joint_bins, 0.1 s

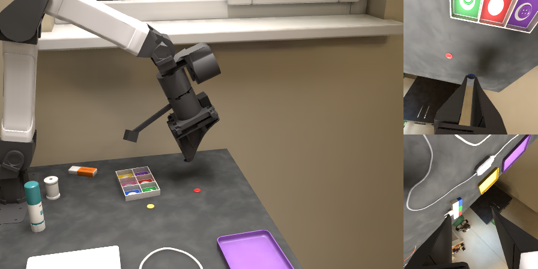R joints -36 -23 130 45 47 -6, 309 -341 135, 68 35 -64, 9 83 55, 75. L joints -3 10 108 39 92 6, 426 322 62, 39 6 -92, -17 99 0, 14. Camera 326 -575 516, 13 90 -41, 99 -14 1

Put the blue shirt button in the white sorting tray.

128 128 128 128 128 128 255 133 113 142 130 130 133 42
